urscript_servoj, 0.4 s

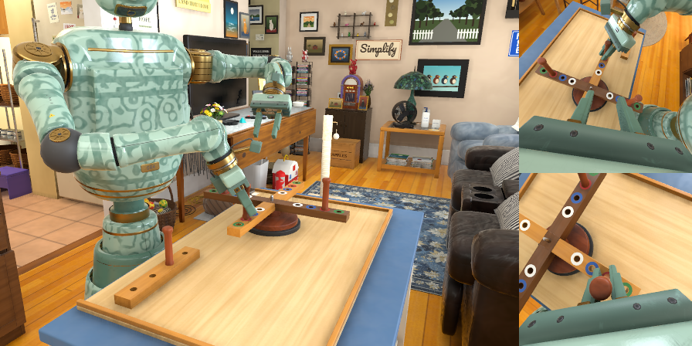R joints 65 14 -70 86 -147 82 -21, 524 46 885, 22 42 -88, 88 -47 0, 15. L joints 91 84 -88 134 -97 53 -30, 400 224 1031, 32 -59 -74, -88 -48 0, 42. Torso joints 327. Base. Camera 1180 -584 1230, -68 68 -27, 71 71 1
servoj([1.1328, 0.2459, -1.2290, 1.5089, -2.5672, 1.4287, -0.3611]) # right
rq_move(220) # right
servoj([1.5940, 1.4714, -1.5431, 2.3460, -1.6982, 0.9322, -0.5183]) # left
rq_move(158) # left
set_torso([0.327])
set_base([0.000, 0.000, 0.0000])

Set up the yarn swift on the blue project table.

servoj([1.1265, 0.2430, -1.2300, 1.4972, -2.5665, 1.4171, -0.3653]) # right
rq_move(254) # right
set_base([0.000, 0.000, -0.0003])
